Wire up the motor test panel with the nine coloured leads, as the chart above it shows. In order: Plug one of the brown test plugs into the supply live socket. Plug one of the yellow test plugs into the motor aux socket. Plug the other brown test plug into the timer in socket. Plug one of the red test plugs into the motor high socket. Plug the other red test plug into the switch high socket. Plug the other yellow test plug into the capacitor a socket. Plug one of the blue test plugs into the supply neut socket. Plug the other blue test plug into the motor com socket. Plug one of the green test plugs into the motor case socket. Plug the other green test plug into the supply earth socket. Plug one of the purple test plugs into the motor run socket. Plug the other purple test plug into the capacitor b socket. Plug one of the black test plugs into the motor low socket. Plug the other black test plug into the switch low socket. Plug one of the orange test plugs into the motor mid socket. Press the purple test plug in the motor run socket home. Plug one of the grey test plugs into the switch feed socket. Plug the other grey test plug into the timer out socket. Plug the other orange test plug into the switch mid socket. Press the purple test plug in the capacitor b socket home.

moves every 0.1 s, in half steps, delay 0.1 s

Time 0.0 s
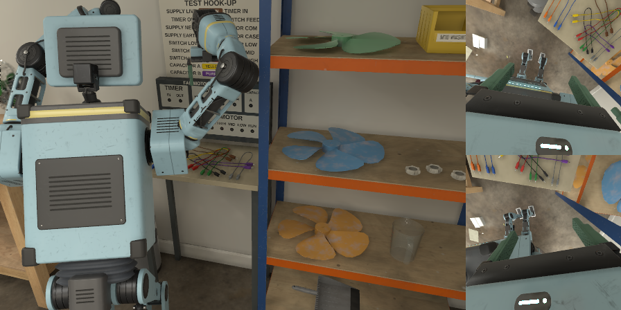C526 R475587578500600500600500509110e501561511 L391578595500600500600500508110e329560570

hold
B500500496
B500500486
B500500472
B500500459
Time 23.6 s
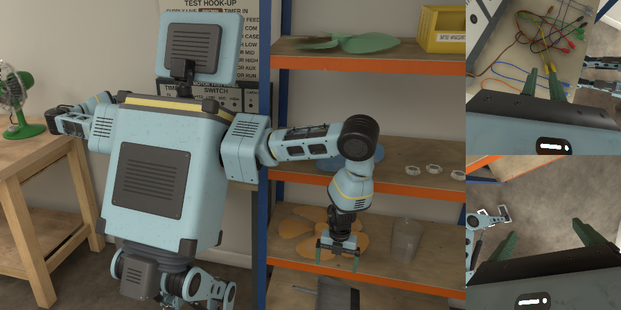C526 R581726493500600500593500464110e580596473 L411665647563575482474499403024e323628602

L509518437500586498500e536524549
L506516426500584500500
L503516418500584500500
L505516420500586500500
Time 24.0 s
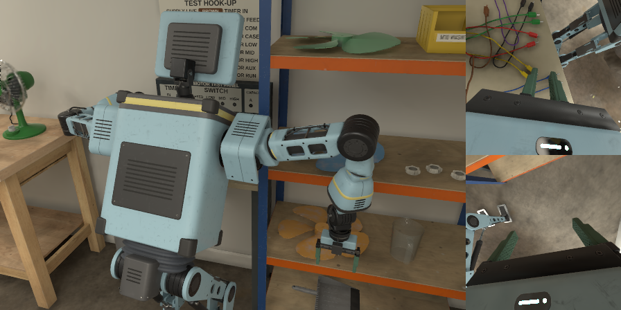C526 R581726493500600500593500464110e580596473 L413669631541575448422500438024e331634611

L507516430500584500500
L511516445500584500500e567532555
L517516464500584500500e584520564
L524516483500584502500e592498567
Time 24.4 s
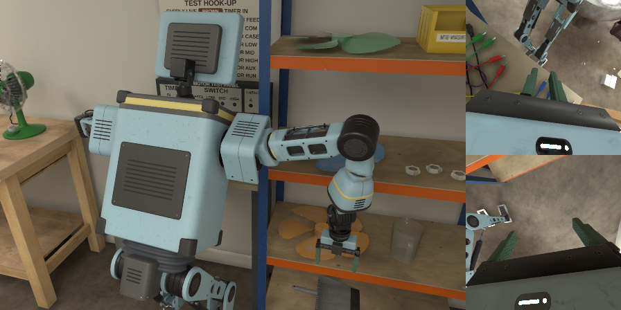C526 R581726493500600500593500464110e580596473 L415672619502575434400500497024e345640623

L530516504500584502500e602474568
L535516523500584500500e609458563
L539516542500584500500e614444554
L543514558502582500500e619430542
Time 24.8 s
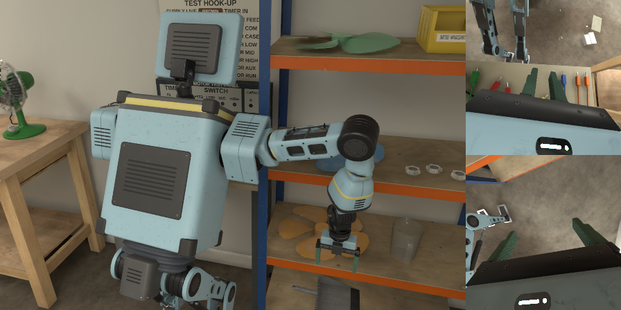C526 R581726493500600500593500464110e580596473 L422676623462574445418500557024e369632637

L546514577502574498500e617424530
L544512581500562498500e605438516
L531510557500546500500e574460506
L518506529500532498500e544468500
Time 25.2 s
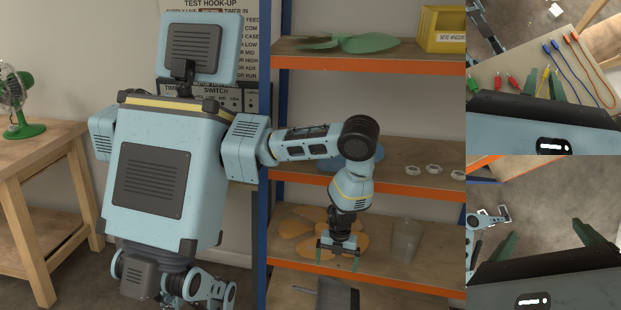C526 R581726493500600500593500464110e580596473 L431678638441574468452499588024e390619641

L509506509500518498500e520478499
Le510486499
L500504500500502500500
hold
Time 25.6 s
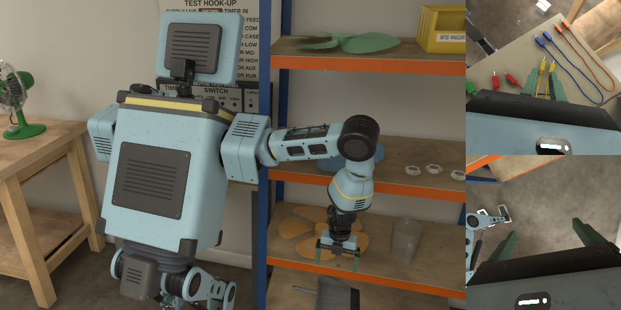C526 R581726493500600500593500464110e580596473 L432679640439574474460500592024e394616640

hold
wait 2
L487518492500502500496e492492499
L472538486e486490498
L462552483500504500500e478508501
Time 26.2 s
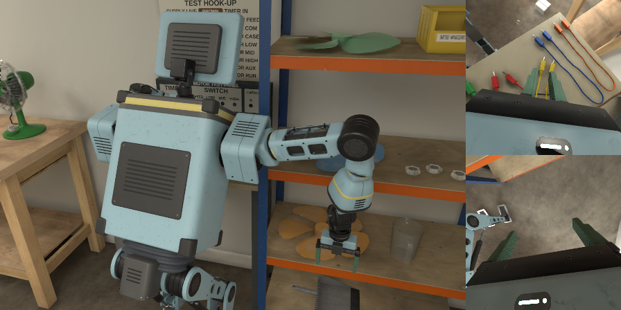C526 R581726493500600500593500464110e580596473 L430681638438574474461500592020e392615640

L462558483e476520501
L472552486
L488534496
L496524497
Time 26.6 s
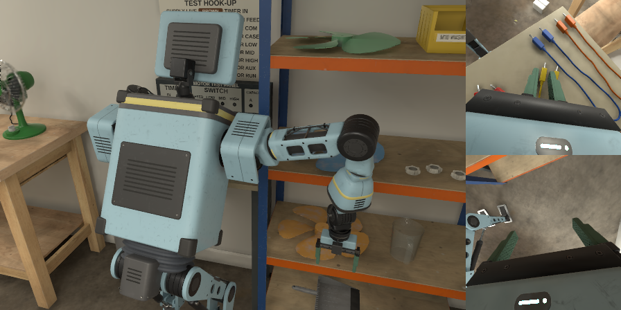C526 R581725493500600500593500464110e580596473 L424692635438574475462500593020e389619641

L500506500500502500500
L502500500
hold
L502500500500500498480
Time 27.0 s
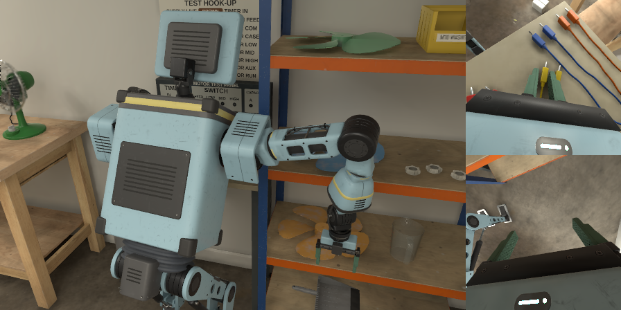C526 R581726493500600500593500464110e580596473 L423694635438574475463500593020e389620641

hold
hold
hold
hold
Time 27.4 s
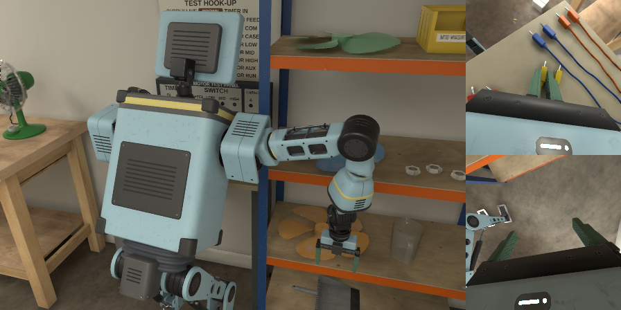C526 R581726493500600500593500464110e580596473 L424694635438575476463500593011e389620641

hold
hold
Le496508501
Le490524501
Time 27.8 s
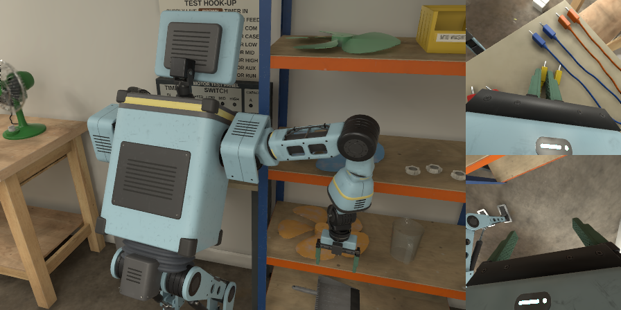C526 R581726493500600500593500464110e580596473 L424694635438575476463500593011e388620641

Le486536500
Le484538498
Le486544496
L500492498
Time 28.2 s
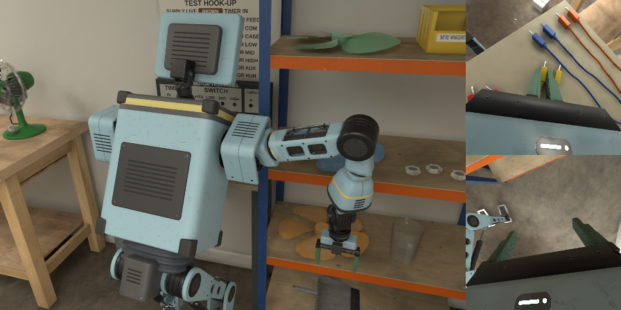C526 R581726493500600500593500464110e580596473 L424694635438575476463500593011e385628640

L497472496
L498448482500496500500
L498434451500486502500
L506438426498468502500e482472498
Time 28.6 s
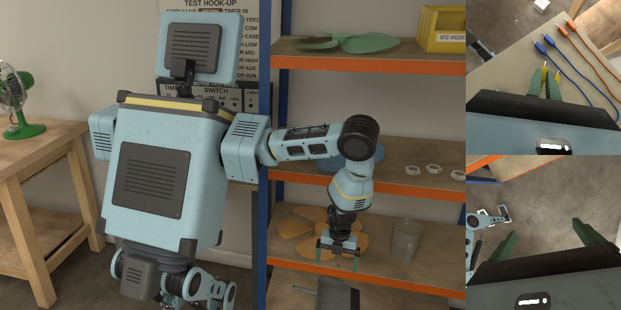C526 R581726493500600500593500464110e580596473 L423684630439575473459499591011e382625640

L525456419498442500500e482482498
L545474423498422500500e478494497
L557486437498414502500e474504497
L565488454500412500500e473504494
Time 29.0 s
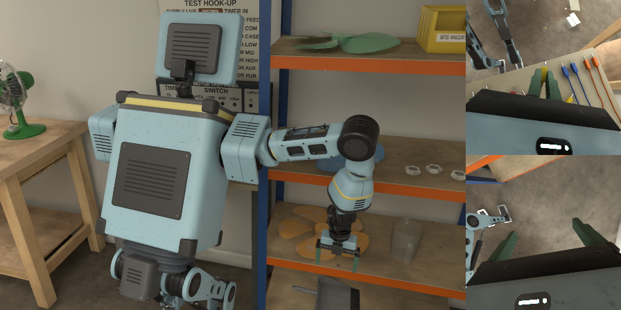C526 R581726493500600500593500464110e580596473 L431677615460575447420500560011e378623639

L568492471500412500500e467504492
L573492486498412500500e465502491
L577494498498412500500e465500491
L580494509500412500500e469498492
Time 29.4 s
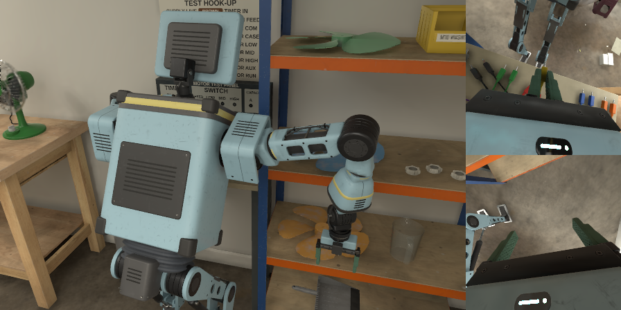C526 R581726493500600500593500464110e580597473 L446676610500574433400499499011e371623638

L584490523500412498500e471496492
L588492538500410498500e479494493
L590492550500410498500e492488497
L593492561500412498500e506480501
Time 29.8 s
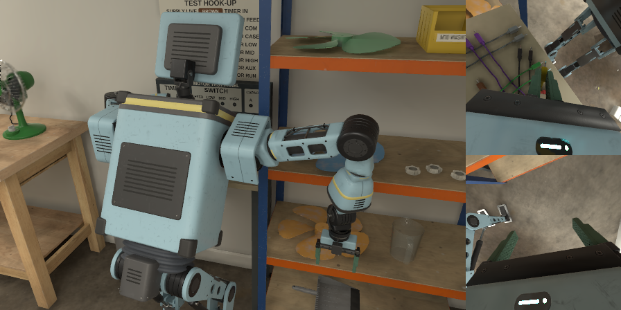C526 R581726493500600500593500464110e580596473 L465674618540574447421499439011e367621637

L594492569500414500500e522470505
L590490569502420500500e535456507
L573494554502432498500e539450507
L559496540502444498500
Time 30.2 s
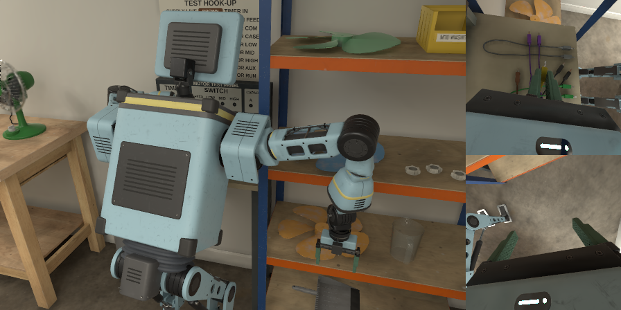C526 R581726493500600499593500464110e580596473 L484672631564575480471499404011e374613638

L550496533502448500500
L545492524502454500500
L537498511500460500500e547462498
L534498505500462500500e538492503
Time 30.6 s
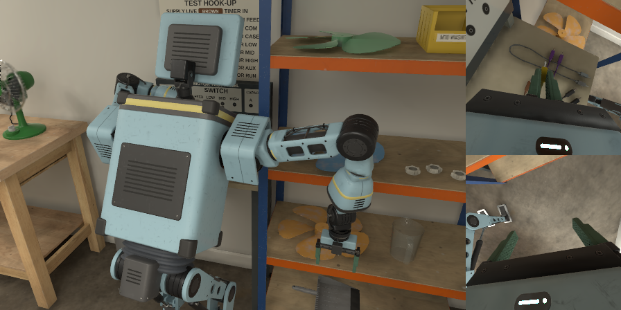C526 R581726493500600500593500464110e580596473 L494671635566575502503500400011e384602638

L534498505500462500500e533520508
L539498507500456500500e539546513
Re500502500 L557492514500438498500e569554511
L570490518500422498500
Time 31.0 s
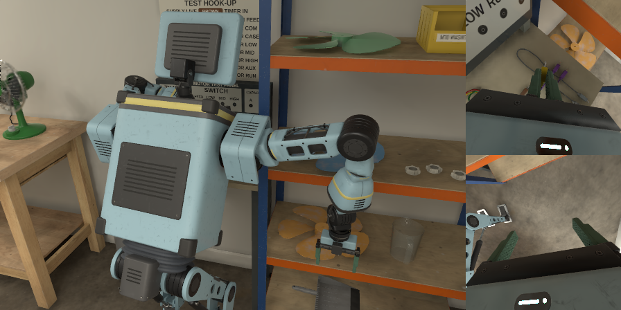C526 R581726493500600500593500464110e580596473 L502670637562575523535500406011e395610640

L577490512500414498500
L576490508502412500500e656504466
L572492508502412500500e661498447
L566494517502420500500
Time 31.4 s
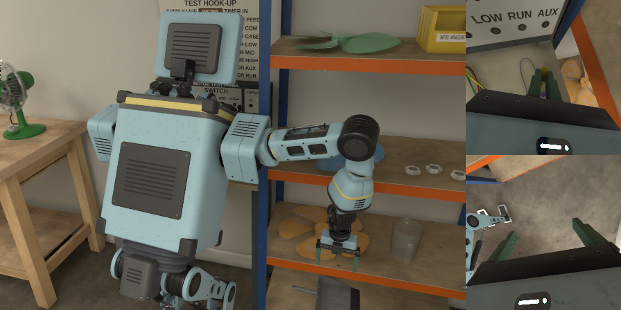C526 R581726493500600500593500464110e580596473 L520668640532574559588500452011e427612633

L557504540502444500500
L545510558500468500500
L527512554500486500500
L515508538
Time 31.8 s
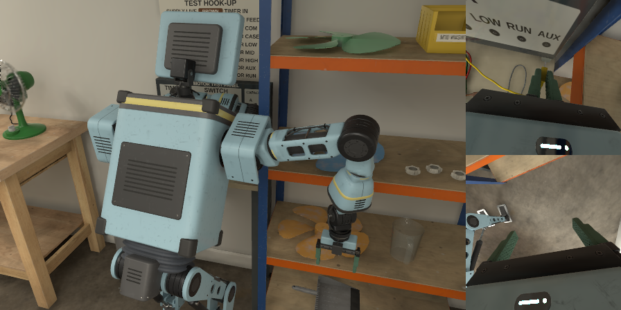C526 R581726493500600500593500464110e580596473 L528670650519574564596500472011e442617625

L507504521500500500500
L503502510
hold
hold
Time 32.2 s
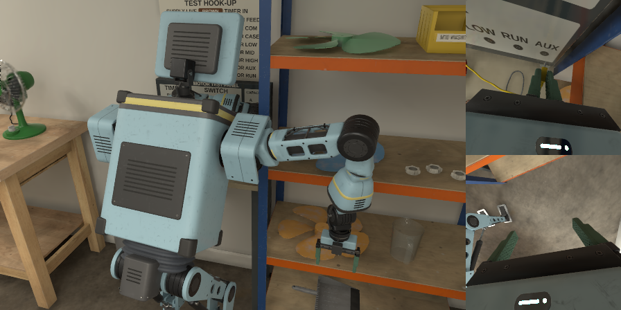C526 R581726493500600500593500464110e580596473 L529670652519574564596500472011e443618624

hold
L500500502
L497496504
L495494505
L495494507498500500500
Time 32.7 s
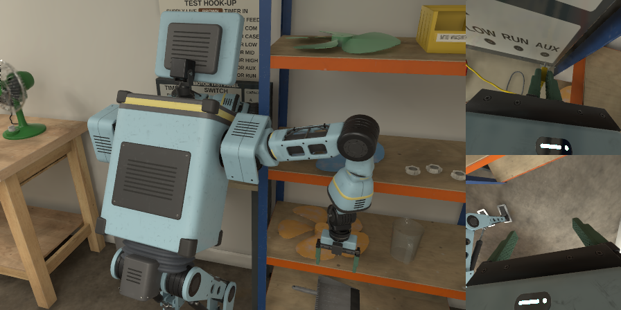C526 R581726493500600500593500464110e580596473 L528670653519574564596500472011e442617625

L497496508
L499498508
L503498510e500492498
L503500510
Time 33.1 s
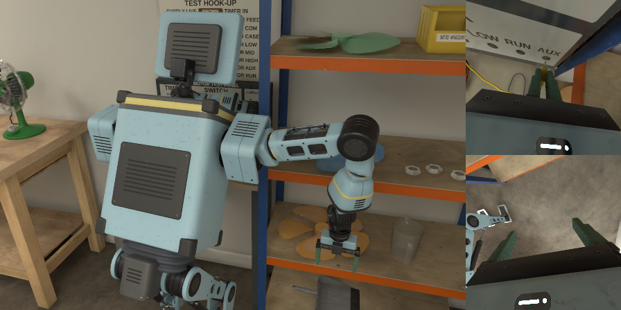C526 R581726493500600500593500464110e580596473 L528669655519575564596500472011e442617625

L503500508
L503500510
L505500511
L504500513500502500500
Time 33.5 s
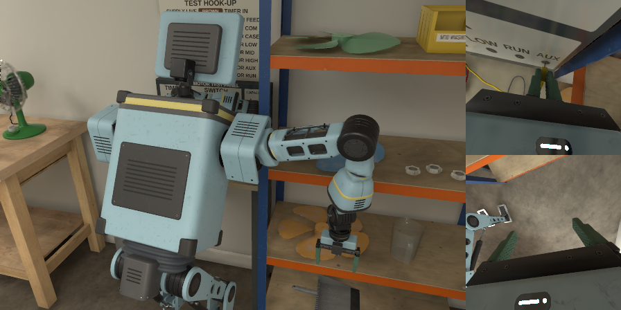C526 R581726493500600500593500464110e580596473 L529669657518575563596500472011e443617625

L504500515
L506500517
L506502515
L506502519
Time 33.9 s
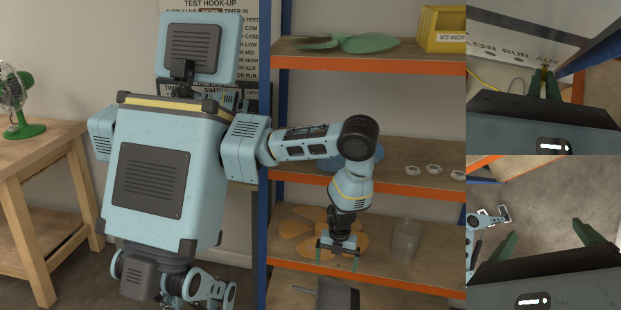C526 R581726493500600500593500464110e580596473 L529669658518576563596500472011e443617624

L505502521
hold
hold
L501500506
L500500500
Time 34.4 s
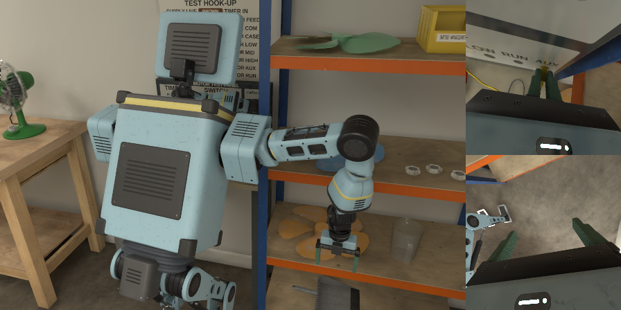C526 R581726493500600500593500464110e580596473 L529669659519576563596500472011e443617624

L500500498
hold
hold
hold
L500500500500500500513
